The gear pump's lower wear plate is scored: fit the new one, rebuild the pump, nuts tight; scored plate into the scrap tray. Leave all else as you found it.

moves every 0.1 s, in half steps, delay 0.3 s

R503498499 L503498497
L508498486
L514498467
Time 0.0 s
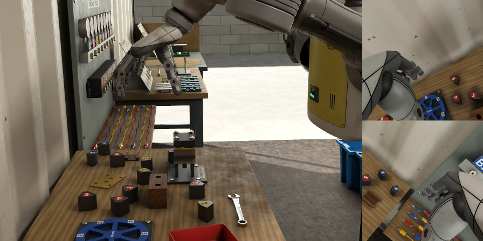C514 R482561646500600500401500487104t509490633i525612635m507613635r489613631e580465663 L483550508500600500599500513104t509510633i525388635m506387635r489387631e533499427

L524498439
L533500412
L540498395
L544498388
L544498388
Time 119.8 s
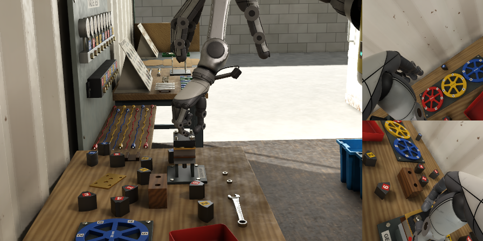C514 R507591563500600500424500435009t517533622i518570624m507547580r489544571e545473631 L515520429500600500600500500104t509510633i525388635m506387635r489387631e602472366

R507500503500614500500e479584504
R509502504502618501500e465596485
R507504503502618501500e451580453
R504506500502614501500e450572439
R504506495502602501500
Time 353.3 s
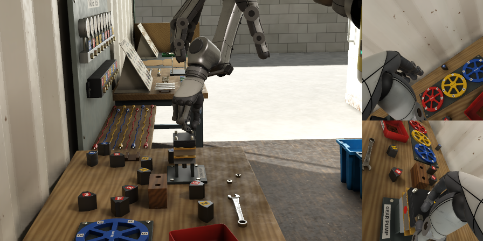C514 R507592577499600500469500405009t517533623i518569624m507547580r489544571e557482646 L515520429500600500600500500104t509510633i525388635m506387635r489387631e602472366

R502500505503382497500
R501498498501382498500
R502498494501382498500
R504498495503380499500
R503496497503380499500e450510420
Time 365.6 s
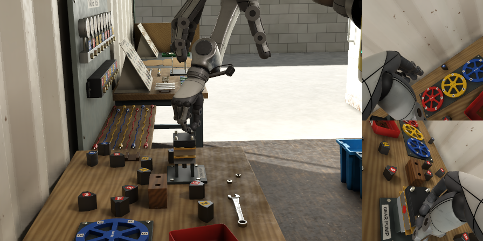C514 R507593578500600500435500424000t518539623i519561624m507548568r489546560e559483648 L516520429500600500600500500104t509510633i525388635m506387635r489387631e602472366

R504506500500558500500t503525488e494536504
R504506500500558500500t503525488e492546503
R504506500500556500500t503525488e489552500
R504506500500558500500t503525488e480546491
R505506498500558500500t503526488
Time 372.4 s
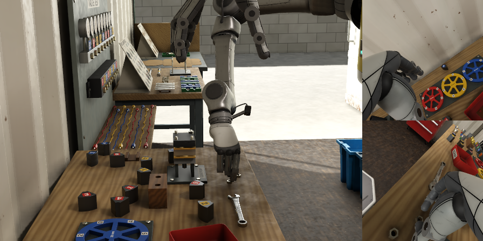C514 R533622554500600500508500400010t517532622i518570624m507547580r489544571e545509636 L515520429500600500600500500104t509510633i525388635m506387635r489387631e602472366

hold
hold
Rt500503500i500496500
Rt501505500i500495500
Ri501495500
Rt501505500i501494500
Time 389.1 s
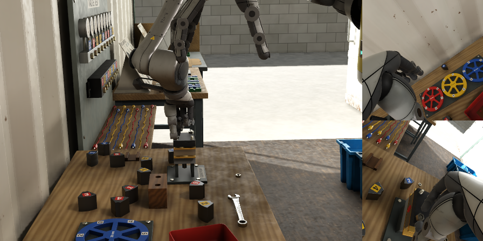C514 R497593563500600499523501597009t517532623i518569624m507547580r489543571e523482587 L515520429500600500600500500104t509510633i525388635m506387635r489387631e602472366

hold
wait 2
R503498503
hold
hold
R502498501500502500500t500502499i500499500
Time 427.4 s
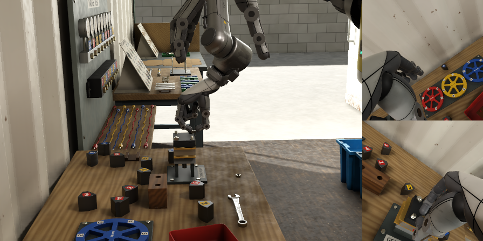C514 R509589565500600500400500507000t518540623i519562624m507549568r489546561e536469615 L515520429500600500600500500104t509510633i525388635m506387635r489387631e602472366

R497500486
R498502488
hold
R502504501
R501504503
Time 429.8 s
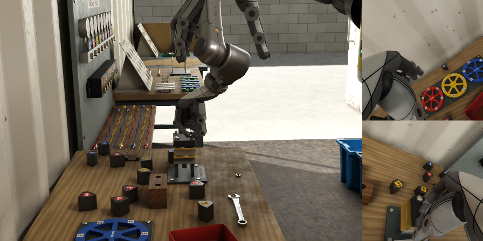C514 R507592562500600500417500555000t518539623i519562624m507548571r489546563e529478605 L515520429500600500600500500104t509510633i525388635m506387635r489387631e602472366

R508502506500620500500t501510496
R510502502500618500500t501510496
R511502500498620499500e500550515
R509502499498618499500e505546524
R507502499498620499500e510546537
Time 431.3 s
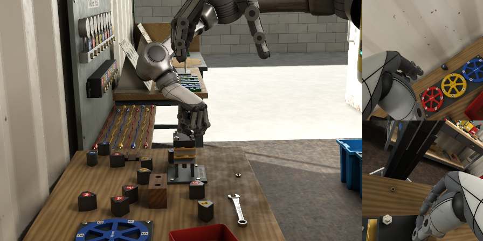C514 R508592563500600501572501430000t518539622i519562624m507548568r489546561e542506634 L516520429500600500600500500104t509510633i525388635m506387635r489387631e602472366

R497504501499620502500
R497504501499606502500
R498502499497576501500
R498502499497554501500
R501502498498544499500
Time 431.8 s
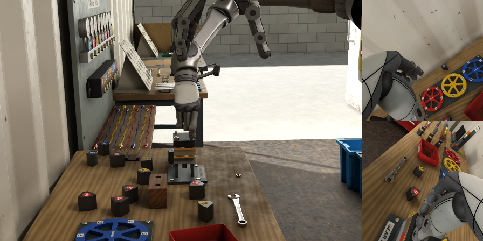C514 R508593563500600502482502402000t518539622i519562624m507548568r489546561e553497645 L516520429500600500600500500104t509510633i525388635m506387635r489387631e602472366

R500502500498540499500e457430427
R499500497499542502500e474462454
R498500499499558502500e485492478
R498502504502578501500t501512497r500500499e487516490
R500504504502594501500t501512497e483540495
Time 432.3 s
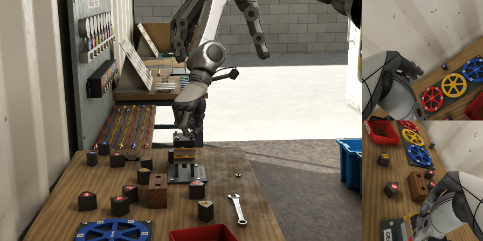C514 R508592563501600499435500424000t518539622i519562624m507548568r489546561e545476633 L515520429500600500600500500104t509510633i525388635m506387635r489387631e601472366

R501504503503608499500t501512496i501494497e480576500
R501504503503616499500t501512496e477606503
R503504503503618499500e465604476
R506504502502614501500
R506504502502602501500e454540435
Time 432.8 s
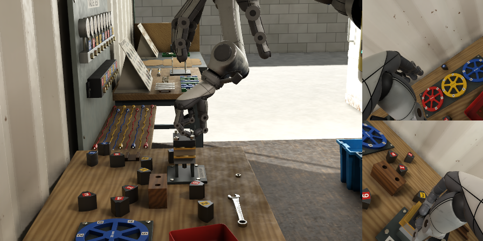C514 R507592562500600499401500486001t517537623i519560623m507548568r489546560e542481631 L516520429500600500600500501104t509510633i525388635m506387635r489387631e602472366

R504504500502580501500
R504502502502546501500
R504502502
hold
hold
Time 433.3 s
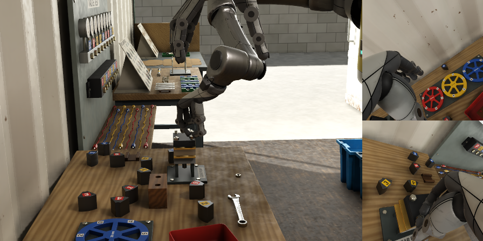C514 R508592563500600500433500574000t518539622i519562624m507548568r489546560e532498620 L515520428500600500600500500104t509510633i525388635m506387635r489387631e602472366

R501498503
hold
hold
hold
R504502502500504500500t501508497i501494497
Rt500503499i500498499
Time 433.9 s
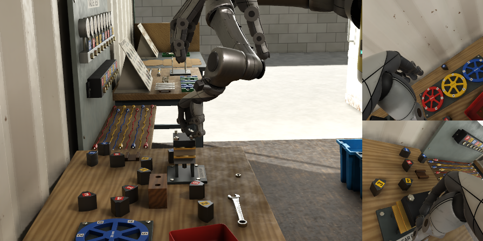C514 R508592563500600500435500576000t518539623i519562624m507548568r489546560e532498619 L515520429500600500600500500104t509510633i525388635m506387635r489387631e602472366

Rt500499500i500501500
R503502503500496500500
R503500503500490500500t500498500i500501500
R503496503500482500500t500498500i500502500
R501494503498458499500t499496500i499504500
R502492501498432499500t499495500i499506500m500499504r500499504e529480545
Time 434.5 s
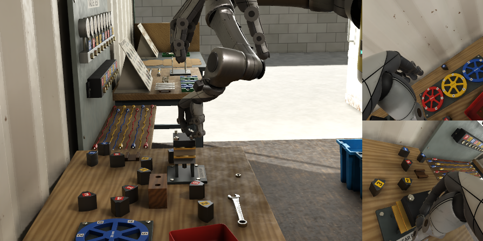C514 R508592563500600500435500576001t518538623i519563624m507548568r489546560e532498619 L515520429500600500600500500104t509510633i525388635m506387635r489387631e602472366

R503494503498408499500m500499506r500497506e544470565
R501496503497390501500m500500506r500497507
R501498503497382501500m499500507r500499506e568474579
R501498503497382501500m499500506r500500505
R501498503497382501500m500499504
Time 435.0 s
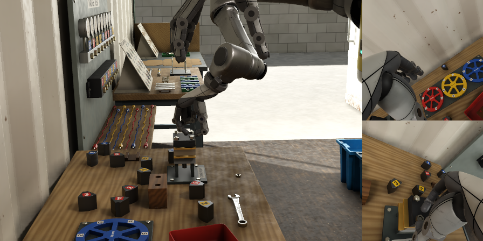C514 R507592563501600501405501530009t517533623i518569624m507547573r489544565e541493632 L515520429500600500600500500104t509510633i525388635m506387635r489387631e602472366

R501498503497380501500m500500502r500500502
R502496501498380499500
R500496500498382499500
R498496499496382498500m500500501
R501496498498382499500e447492440
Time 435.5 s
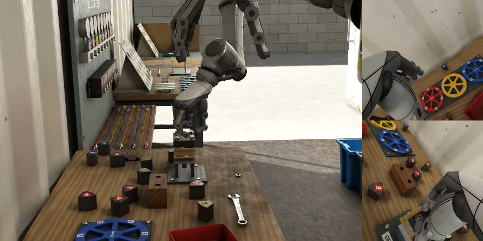C514 R507592563500600501421501439009t517532623i518570624m507547579r489543571e552487643 L515520429500600500600500500104t509510633i525388635m506387635r489387631e602472366

R501494498499382497500e449522447
R502498501501382498500e449540447
R503500503503382497500
R504498500501382498500e442538423
R503496497501382498500
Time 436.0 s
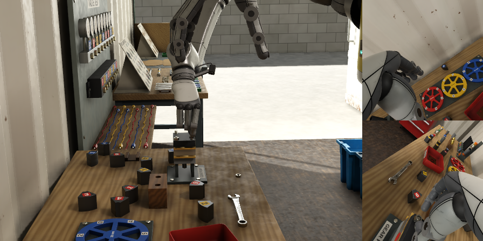C514 R507591562499600499516500401009t517532623i518570624m507546580r489543571e544483633 L515520429500600500600500500104t509510633i525388635m506387635r489387631e602472366

R503498499503382499500
R501498498503382499500
R503498499503382499500
R504496500504382500500
R504496500504382502500e478472414
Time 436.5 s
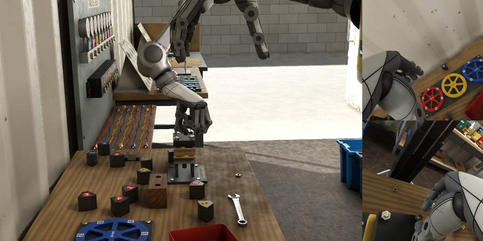C514 R507591562499600499594500466010t517532623i518570624m507546580r489543571e531490615 L515520429500600500600500500104t509510633i525388635m506387635r489387631e602472366

R504500502502382501500
R504502502503384499500
R502504501503396499500e495468446
R502504501502414501500
R502500501502448501500
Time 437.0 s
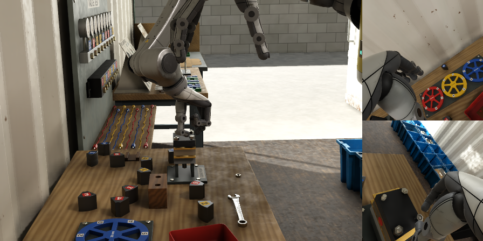C514 R508592563500600499568501573010t517532623i518570624m507547580r489543571e524483593 L515520429500600500600500500104t509510633i525388635m506387635r489387631e602472366

hold
hold
hold
R503500503500504500500t501504500i501496500
R503502503499506502500t501506500i501495500
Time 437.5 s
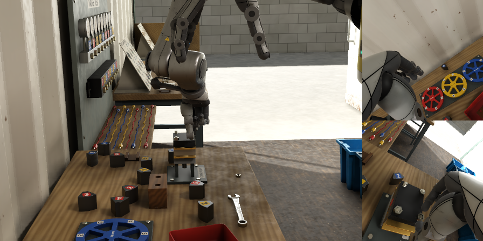C514 R508592562500600500523500597010t517532623i518570624m507547580r489543571e524478587 L515520429500600500600500500104t509510633i525388635m506387635r489387631e602472366

R503500503499508502500i500495500
R503500503500508500500t501506500i500495500
R504500502500510500500t501506500i500495500
R504500502500516500500t500501500i501495500
R501502503500542500500t500503499i500497499
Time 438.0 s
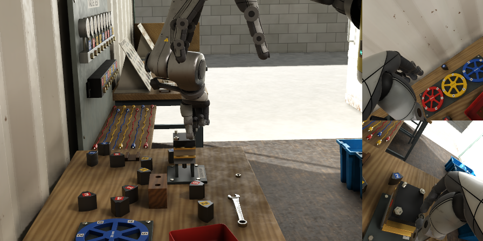C514 R508593563500600500528500596002t517538623i519565624m507547580r489543571e524479588 L515520429500600500600500500104t509510633i525388635m506387635r489387631e602472366

R501504503498570499500t501506497i501495497m500500498r500500498
R501504503497596501500m500500497r500500497
R501502503499612502500t501507498i501495498m500500497r500500497e505540550
R501502503500618500500m500500497r500501498
R501502503498618499500r500501498
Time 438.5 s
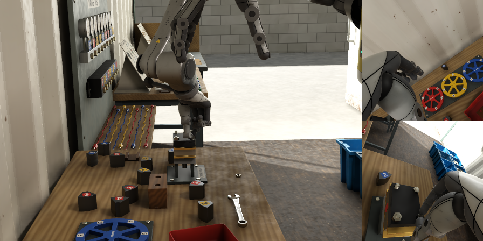C514 R508593562500600500562500579000t518539622i519562624m507547579r489543570e524485593 L515520429500600500600500500104t509510633i525388635m506387635r489387631e602472366

R501504503497620501500e525528583
R500504504497620501500
R502502505498622499500
R502502505498620499500e550506596
R502504505497622501500
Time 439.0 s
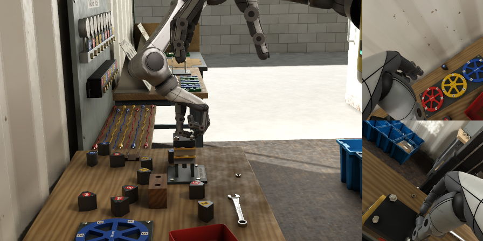C514 R507593562499600501600501495000t518540622i519562624m507547575r489544567e528491608 L515520429500600500600500500104t509510633i525388635m506387635r489387631e602472366

R503504503497622501500
R503504503497620501500
R503504503497620501500
R503504503499620502500
R503502503499620502500
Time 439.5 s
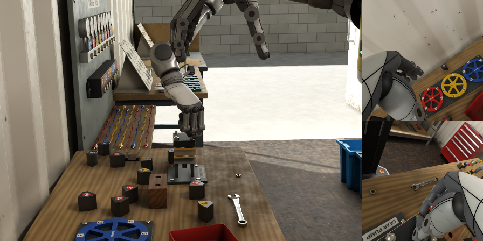C514 R507593563500600501542501409000t518540622i519563624m507547575r489544567e541490631 L515520429500600500600500500104t509510633i525388635m506387635r489387631e602472366

R502502501499620502500e506474501
R500502500497622503500e497504497
R502504501499622502500e492546503
R504504502502620501500e477564492
R506506502503620499500t501509498m500501499
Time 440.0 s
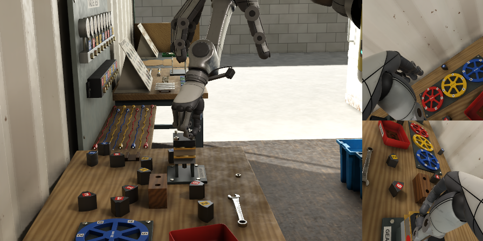C514 R507593563501600500440500420000t518539622i519562624m507547575r489544567e550483640 L515520429500600500600500500104t509510633i525388635m506387635r489387631e602472366

R504506502503620499500e438548436
R504506502502620501500e430536414
R504504502504618502500
R503504499504606500500
R502502501503588499500e463524439
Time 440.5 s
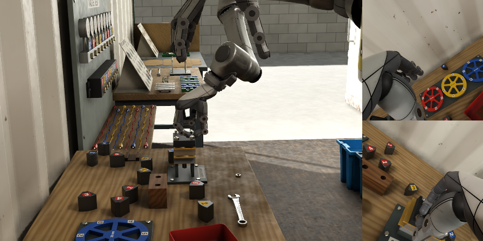C514 R508593563501600498401501516000t518539622i519561624m507547574r489544566e543494634 L515520429500600500600500500104t509510633i525388635m506387635r489387631e601472366

R504502502503552499500
hold
hold
hold
R503498503500500500500
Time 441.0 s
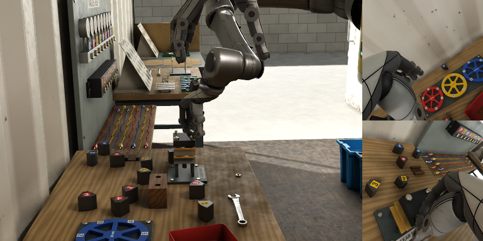C514 R508592563500600499446501584000t518539623i519562624m507547574r489544566e532500618 L515520429500600500600500500104t509510633i525388635m506387635r489387631e602472366

hold
hold
Ri501494497r500500499
Rt501508497i501493497m500500499
hold
Rt501510496i501492496m500500498r500501498
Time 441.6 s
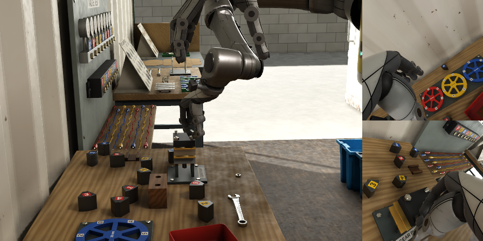C514 R508592563500600500446500584000t518540623i519562624m507548574r489544566e532500618 L515520429500600500600500500104t509510633i525388635m506387635r489387631e602472366

hold
Rt501508497i501493497
R501502503500504500500t500502499i500498499m500500501r500499501
R501504503500506500500t500499500i500501500
R501504503500502500500
R499502502500496500500t500499500i500502500
R501500503500490500500t500498500i500502500
R501496503499480502500t499496500i499504500
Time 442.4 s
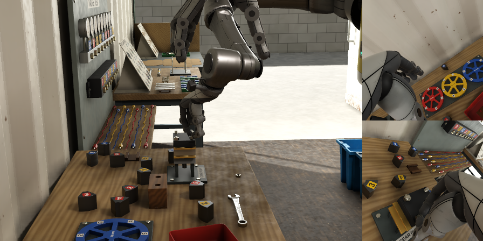C514 R508592563500600500448500585000t518539623i519562624m507547573r489544565e532500618 L515520429500600500600500500104t509510633i525388635m506387635r489387631e602472366

R501494503499456502500t499492500i499506500m500500502r500500502
R501492503500430500500t499495500i499504500m500499504r500499504e525478543
R503494503500406500500r500499505e539472560
R501496503497392501500m500499504
R503500503497386501500t500501500m500500502r500500502e567476583
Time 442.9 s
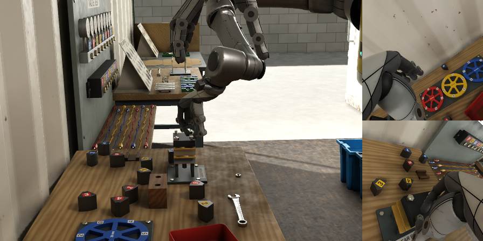C514 R507592563500600500424500565010t517532623i518568624m507547575r489544567e535498623 L515520429500600500600500500104t509510633i525388635m506387635r489387631e602472366

R503498503497384501500m500500502
R501498503498384499500m500501502r500500501e561464561
R499498502498384499500
R500498500498382499500
R502498501496384498500
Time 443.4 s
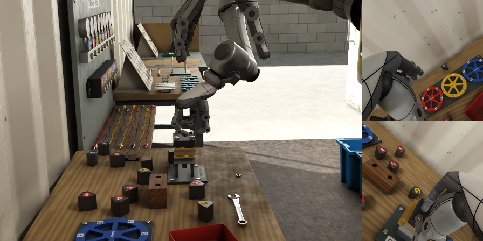C514 R507592563501600501405501470009t517532623i518569624m507546579r489543571e549490641 L515520429500600500600500500104t509510633i525388635m506387635r489387631e602472366

R502496501496384498500
R500496500498384499500e458480451
R500496500498384499500
R502498501499384497500e451536453
R502498501499384497500e450550450
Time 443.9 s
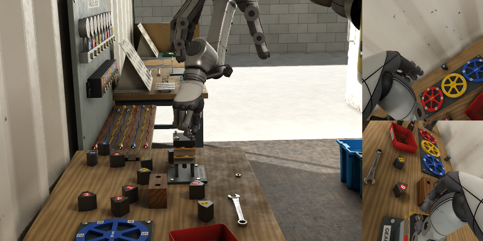C514 R507591562499600500479500402009t517533623i518569624m507547580r489543571e548482638 L515520429500600500600500500104t509510633i525388635m506387635r489387631e602472366

R502502505503384499500
R502500501503386499500
R502496496503384499500
R503496497503384499500
R503498497503384499500
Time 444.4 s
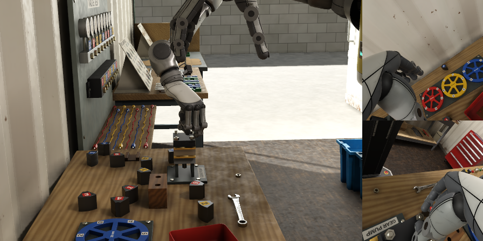C514 R507592563499600499567500426009t517533623i518569624m507547580r489543571e538488627 L515520429500600500600500500104t509510633i525388635m506387635r489387631e602472366

R503498499503384499500
R503498499503384499500e473496421
R504500502503384499500
R504504502502388501500
R504504502502400501500
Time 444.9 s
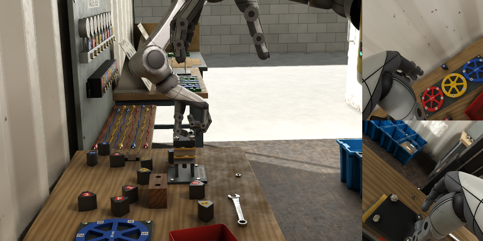C514 R508592563500600499595501531009t517533623i518569624m507547580r489543571e526488602 L515520429500600500600500500104t509510633i525388635m506387635r489387631e602472366

R502504501502420501500
R502502501502452501500
hold
hold
Rt500501500
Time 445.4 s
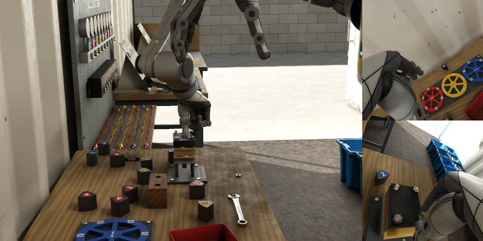C514 R508593563500600499546501589009t517533623i518569624m507547580r489543571e524483592 L515520429500600500600500500104t509510633i525388635m506387635r489387631e602472366

R504498502502504501500t501505500i501496500
R504496502502506501500t501506500i501495500
R502496501500506500500t501506500i501495500
R502498501500508500500t501506500i500495500
R503500503500510500500t501506500i500495500
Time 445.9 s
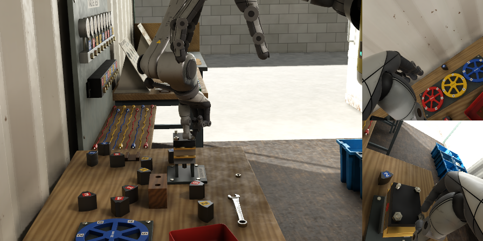C514 R508593563500600501547500588004t517536623i519566624m507547580r489543571e524483591 L515520429500600500600500500104t509510633i525388635m506387635r489387631e602472366

R503502503500518500500t500502499i500499499
R503504503500542500500t501506497i501495497m500500499r500500499
R503504503500568500500m500500497r500500497
R501504503498590499500t501507498m500500496
R501504503498606499500t501506498r500500497e510534552
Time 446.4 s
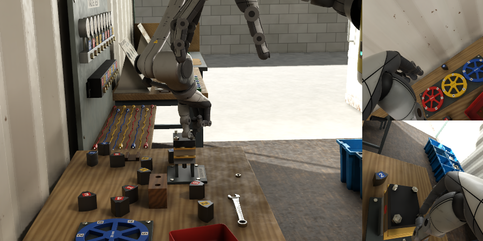C514 R508593562500600501557499582000t518539623i519563624m507547580r489543571e524484592 L515520429500600500600500500104t509510633i525388635m506387635r489387631e602472366

R501504503499614502500m500500497r500501498
R501504503499614502500
R500504504498614499500
R502504505498616499500
R502504505497616501500e546504590
